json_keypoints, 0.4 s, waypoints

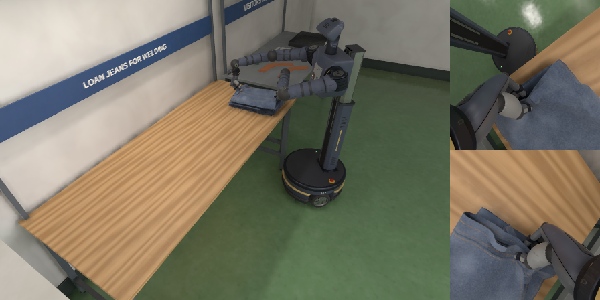R 609 -326 82, -52 38 -76, 62 -45 -65, 6, tips 24 30 125, 21 54 127, 2 49 126, -13 50 123, -28 51 110. L 352 -138 82, 53 -39 -76, 61 -44 65, 5, tips 15 -31 126, 22 -51 126, 2 -50 127, -13 -49 122, -29 -51 110. Base. Camera 874 1768 1184, -4 -77 -63, -99 9 -4
{"right": {"points": [671.8, -370.9, 173.5, 601.0, -319.7, 90.3, 617.1, -331.3, 73.4], "thumb": [24.1, 30.4, 125.3], "index": [21.1, 53.9, 126.7], "middle": [2.2, 49.2, 125.9], "ring": [-13.3, 49.9, 122.5], "little": [-28.4, 51.1, 110.2]}, "left": {"points": [288.4, -91.8, 172.5, 359.1, -143.6, 89.6, 344.0, -132.6, 73.5], "thumb": [15.0, -30.9, 125.5], "index": [21.5, -51.1, 125.9], "middle": [1.9, -49.9, 127.0], "ring": [-13.1, -49.2, 121.9], "little": [-28.6, -51.1, 110.3]}, "base": [0.0, 0.0, 0.000]}

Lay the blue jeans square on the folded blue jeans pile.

{"right": {"points": [672.1, -372.9, 171.9, 575.4, -302.2, 116.1, 643.7, -351.6, 44.7], "thumb": [13.6, -10.1, 122.5], "index": [20.4, 101.7, 123.4], "middle": [4.2, 93.6, 125.7], "ring": [-14.5, 97.3, 121.9], "little": [-28.9, 95.5, 107.0]}, "left": {"points": [286.4, -90.3, 172.0, 382.2, -160.8, 115.2, 314.9, -111.3, 45.1], "thumb": [15.2, 8.2, 123.4], "index": [21.6, -99.5, 125.2], "middle": [2.9, -93.9, 126.0], "ring": [-11.3, -101.5, 120.5], "little": [-28.7, -93.6, 107.4]}, "base": [-0.1, 0.0, 0.000]}
